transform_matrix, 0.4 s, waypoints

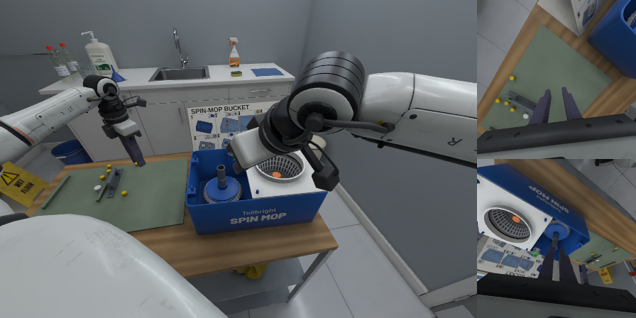R 392 211 292, 23 53 -82, -92 40 0, 12. L 329 621 154, 0 -1 -100, -3 -100 1, 29. Base. Head 34 40. Camera 140 48 567, 63 43 -65, 56 -83 0
right matrix: -0.326 -0.918 0.228 0.392 -0.751 0.397 0.527 0.211 -0.574 0.001 -0.819 0.292; gripper: 0.012
left matrix: 1.000 -0.027 0.003 0.329 -0.027 -1.000 -0.008 0.621 0.003 0.008 -1.000 0.154; gripper: 0.029
base: 0.000 0.000 0.000
head: 0.599 0.701

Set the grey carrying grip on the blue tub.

right matrix: -0.326 -0.917 0.228 0.392 -0.751 0.398 0.526 0.211 -0.574 0.000 -0.819 0.292
left matrix: 0.919 0.394 0.002 0.295 0.394 -0.919 0.002 0.693 0.002 -0.001 -1.000 0.125
